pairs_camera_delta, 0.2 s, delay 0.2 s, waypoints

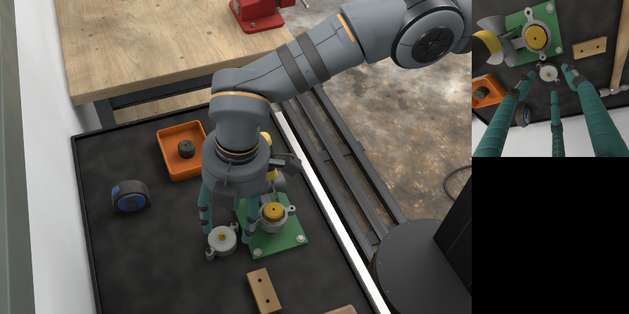R -11 115 844, -6 64 76, 72 56 -42, 66. Base. Camera 1775, -2 -62 -78

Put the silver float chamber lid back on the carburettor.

position x=-11 y=+5 z=+14 rotation rx=-0.5 ry=-2.0 rz=-0.9 | base forward=+0 left=+1 turn_left=+0.0
